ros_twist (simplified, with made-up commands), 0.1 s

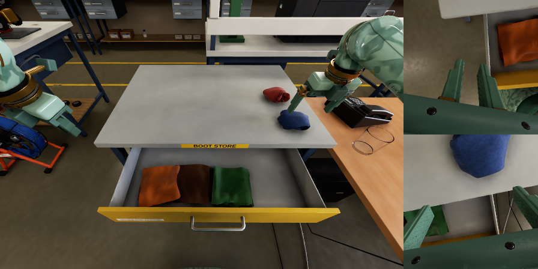R 587 -353 940, 14 0 -99, 0 -100 0, 110. L 469 346 965, 18 1 -98, -33 -94 -7, 20. Base. Head 0 49. Camera 193 0 1260, 66 0 -75, 0 -100 0

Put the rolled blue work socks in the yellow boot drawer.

right_twist: {linear: {x: 0.048, y: -0.025, z: -0.053}, angular: {x: 0.00, y: 0.09, z: -0.04}}
right_gripper: {position: 0.110}
left_twist: {linear: {x: 0.000, y: 0.000, z: 0.000}, angular: {x: 0.00, y: 0.00, z: 0.00}}
left_gripper: {position: 0.020}
cmd_vel: {linear: {x: 0.000, y: 0.000}, angular: {z: 0.00}}
head: {pan: 0.00, tilt: 0.00}
